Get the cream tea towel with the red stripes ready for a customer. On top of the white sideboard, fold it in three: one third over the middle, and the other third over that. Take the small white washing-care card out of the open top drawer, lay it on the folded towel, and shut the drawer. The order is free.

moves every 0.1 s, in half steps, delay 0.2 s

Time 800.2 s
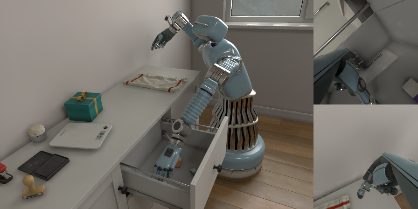C528 R488604645451565442450534580014t517562627i516616628m507570582r491563571l479561563e536572712 L491697440499600499556501583064t516471626i516350627m507431581r491437572l479439562e562605504

Li500506500
Li500507501
Lt500498500i500508501
L502510499i500508502
Lt500498499i500506501
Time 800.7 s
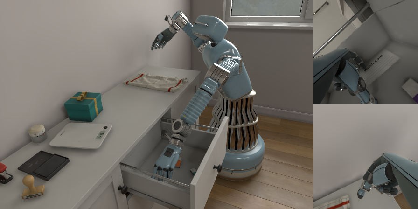C528 R488604645451565442450534580014t517562627i516616628m507570582r491563571l479561563e536572712 L491697440500600499556501583057t516466626i516355626m507431581r491437572l479439562e562605504

Lt500497499i500507501
Lt500497500i500507501
Lt500498500i500507501
Lt500495500i500508501
hold
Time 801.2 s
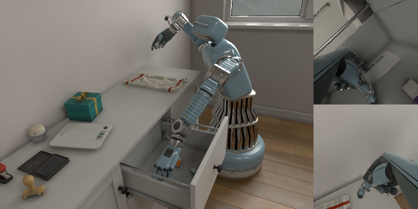C528 R488604645451565442450534580014t517562627i516616628m507570582r491563571l479561563e536572712 L491697440499600498556502583050t516463627i516362626m507431581r491437572l479439562e562606504

Lt500495501i501508502
Lt500495501i501508502
Lt500495500
L503510503
Lt500496500i500506501
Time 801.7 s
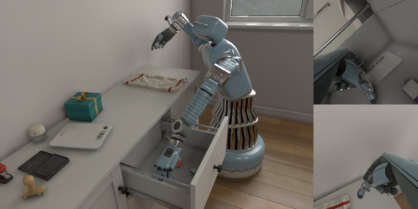C528 R488604645451565442450534580014t517562627i516616628m507570582r491563571l479561563e536572712 L491697440499600498556502583041t516457628i516367626m507431581r491437572l479439562e562606504

Lt500495500
Lt499495500i500506501
Lt500495500i501507501
Lt500495500
Lt500495500i501507501
